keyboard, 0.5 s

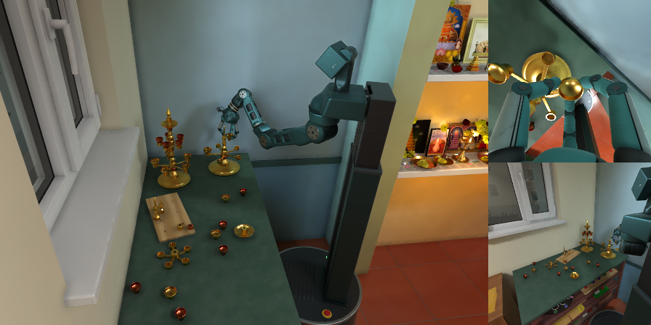R -54 856 1710, -4 100 6, 96 2 27, 35, tips 0 -25 152, 23 14 152, -22 13 152. Base. Camera 1019, 2 51 86, 100 -3 0

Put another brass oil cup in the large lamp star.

> a52 f11 s5 k3 q6 l2 x15
